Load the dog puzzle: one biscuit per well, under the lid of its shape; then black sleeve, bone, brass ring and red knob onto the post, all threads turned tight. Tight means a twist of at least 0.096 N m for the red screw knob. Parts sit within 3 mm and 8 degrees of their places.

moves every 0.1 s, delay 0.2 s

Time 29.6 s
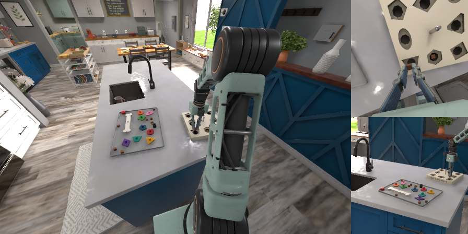C541 R534636382501600500598499522016e532516309 E484541

R501502500501500500500
R500500500
hold
R499501500
R499506500
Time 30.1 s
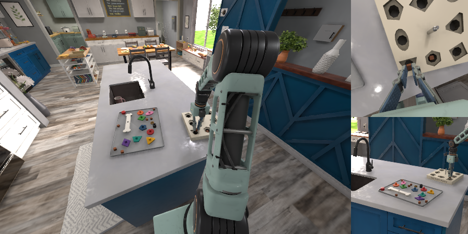C541 R535638382501600501598499521016e532516310 E484541

R500511500
R500512500
R500509500
R500506500
R500504500500500500508
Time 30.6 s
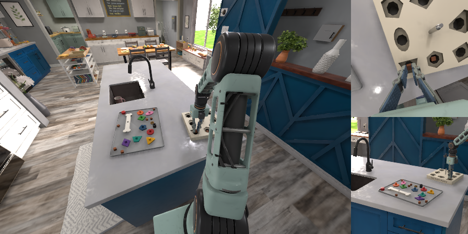C541 R535642382501600501598499521016e532518312 E484541

hold
hold
hold
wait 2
R498492500
R493484498
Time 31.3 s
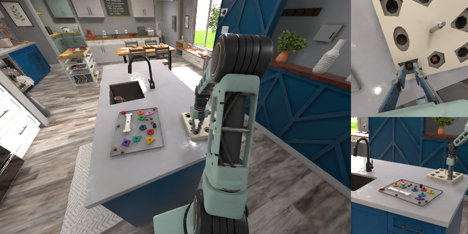C541 R535643382501600501598499521024e532518313 E484541

R482482494500499500500
R470484490500498500507
R458487487500498500500
R451489485500498500500
R448492484499498500500
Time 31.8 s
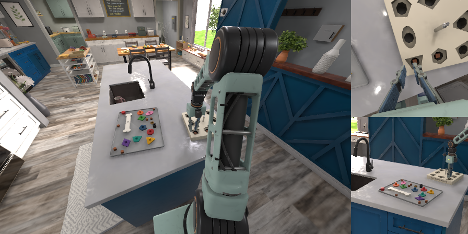C541 R525636379501600501597499523026e528514306 E484541

R448494484499498501500
R447496484500497501500
R446498483500497501500
R447499483499497500500
R447499484
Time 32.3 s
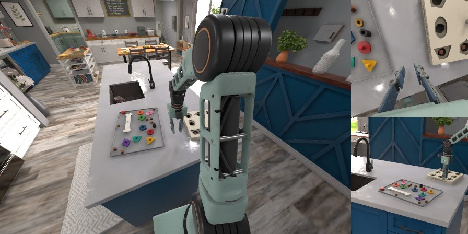C541 R500632371501600501596499527031e520512301 E484541

R448500485500498501500
R447502484500497501500
R447503484
R447503484500498500500
R448504484500497501500
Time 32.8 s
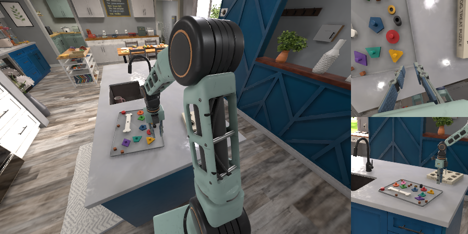C541 R468632361501600501595499532031e508513301 E484541

R447504483500497501500
R449506484500498501500
R451507485500498501500e478513509
R456509487500498500500
R461509488500498500500
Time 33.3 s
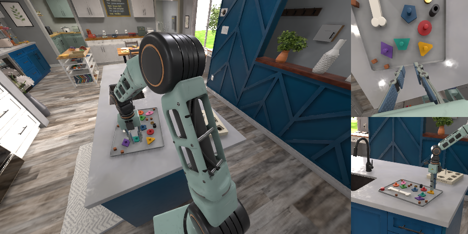C541 R442634353500600501594499535031e498518304 E484541

R469510490500498501500
R477510493500498501500
R486509496
R492508498
R497505500
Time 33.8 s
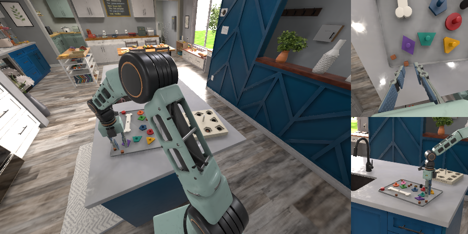C541 R422640347501600500592499539031e486526307 E484541

R500502500
hold
hold
R500507500
R501513500
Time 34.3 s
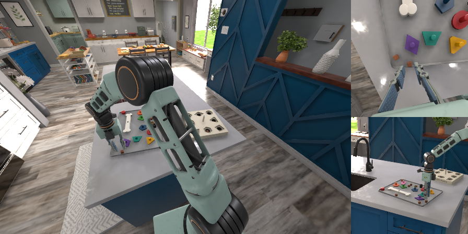C541 R421642346500600500592500539031e485526307 E484541

R501514500
R500511500
R500508500
R500505500
R500502500
